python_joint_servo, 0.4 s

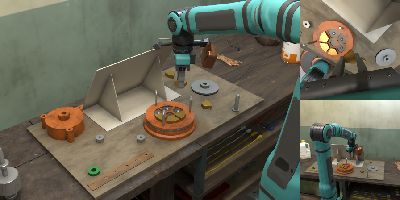R joints 8 -10 121 -1 69 122, 522 -70 152, 0 -1 -100, 76 -64 0, 32. Camera -312 791 841, 64 -55 -54, -65 -76 0
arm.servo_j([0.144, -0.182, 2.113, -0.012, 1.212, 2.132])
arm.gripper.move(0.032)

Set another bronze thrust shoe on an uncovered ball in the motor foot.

arm.servo_j([0.035, -0.142, 2.179, -0.008, 1.106, 2.070])
arm.gripper.move(0.000)
